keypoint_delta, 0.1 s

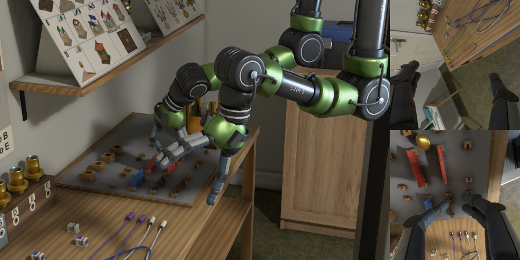R -74 693 1551, 0 100 0, 94 -1 -34, 23, tips 0 -21 145, 12 20 147, -12 20 146. L -16 518 1038, -64 71 -31, 64 71 31, 126, tips 0 75 145, 12 -74 147, -12 -74 147. Base. Camera 790, 0 37 93, 100 0 0

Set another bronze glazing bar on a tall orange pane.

R470523473512501494504499499t500500500i500500499m500500500 L499500500 B500500500
